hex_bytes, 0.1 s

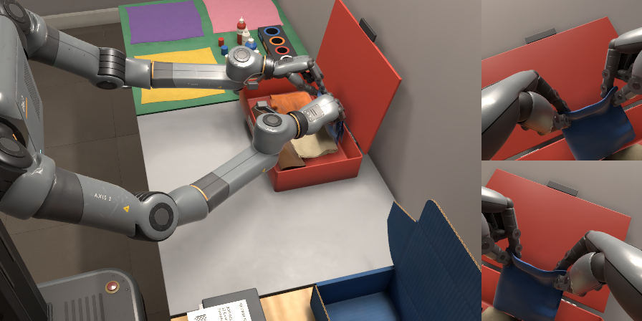R 238 838 975, 52 68 51, 71 -68 18, 0, tips 15 38 124, 24 54 126, 6 45 63, -14 43 57. L 214 838 1067, 70 68 -22, -71 68 -17, 0, tips 16 -38 124, 24 -53 126, 6 -45 63, -14 -43 56. Base. Camera 971, 0 72 69, 100 -1 0

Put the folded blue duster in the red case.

7FA7FA818800800800FF78008008008008008008008008008008008007F08188137E48127E5FFA800800800800800800800800800800800800800800800
